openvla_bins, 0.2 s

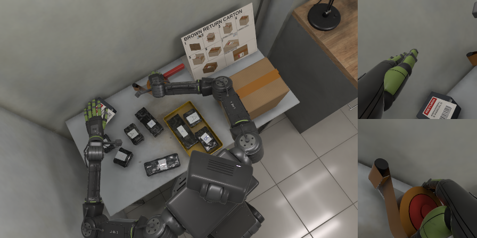R -127 -174 1496, 5 28 96, -29 -91 28, 96, tips 15 -2 125, 21 112 120, 4 114 121, -13 111 119, -28 108 100. L -366 8 1325, -4 -18 98, 22 96 18, 30, tips 56 -104 74, 26 -144 97, 4 -153 102, -18 -145 97, -40 -123 85. Base. Camera 1482, -6 -28 -96

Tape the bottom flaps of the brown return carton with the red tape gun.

127 128 105 137 124 123 228 128 128 128 128 128 128 128 128 128 128 128 128 128 128 128 128 128 128 128 128 128 79 128 128 128 128 128 128 128 128 128 128 128 128 128 128 128 128 128 128
